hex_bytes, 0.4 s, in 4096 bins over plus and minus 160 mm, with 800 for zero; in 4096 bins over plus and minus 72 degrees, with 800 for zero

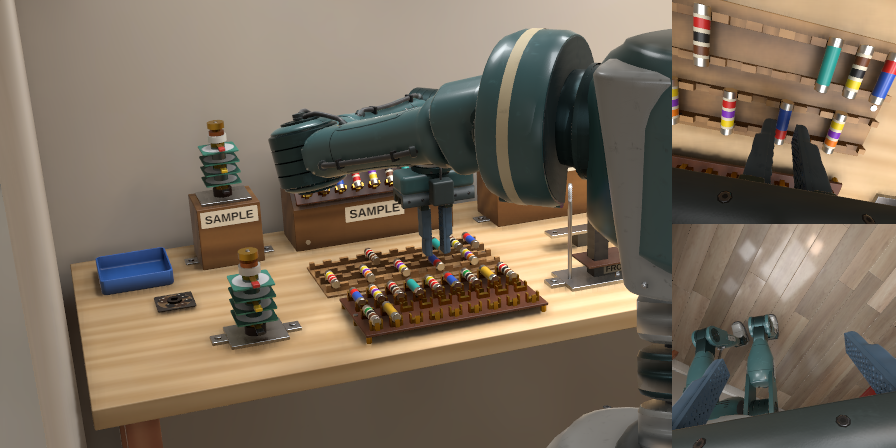R 755 360 1093, 0 100 0, 87 0 -49, 110. L 110 606 1567, 0 100 0, 97 0 25, 17. Base. Camera 648, -2 34 94, 100 7 0

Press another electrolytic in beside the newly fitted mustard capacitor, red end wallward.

8008008008008008000008027F68EB8017FF7F1D89800800800
